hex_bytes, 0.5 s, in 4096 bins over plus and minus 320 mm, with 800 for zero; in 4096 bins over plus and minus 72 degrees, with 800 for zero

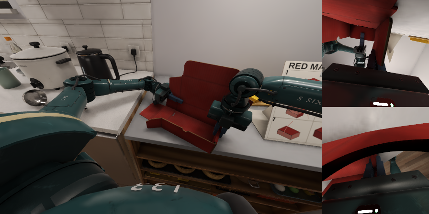R 217 337 248, 1 100 0, 82 0 -57, 8. L 97 309 416, 82 13 -55, 57 -6 82, 3. Base. Head 32 40. Camera 1263, 0 64 77, 100 0 0

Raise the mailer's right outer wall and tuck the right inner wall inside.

9818B480A8008106C6F628088878786C980F7C7FFF800800800800800
